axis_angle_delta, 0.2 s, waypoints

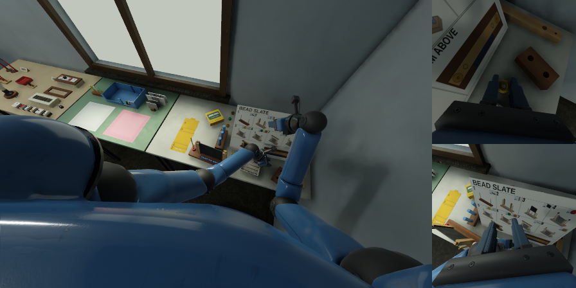R 582 -125 328, 54 31 -79, 50 -87 0, 33. L 522 -192 32, 19 -59 -78, -95 -31 0, 25. Base. Camera 95 19 868, 48 14 -87, 29 -96 0

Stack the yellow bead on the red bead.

right position: 0.0 0.0 0.0
left position: 0.0 0.0 2.0; gripper: 2.0
base: 0.0 0.0 0.0
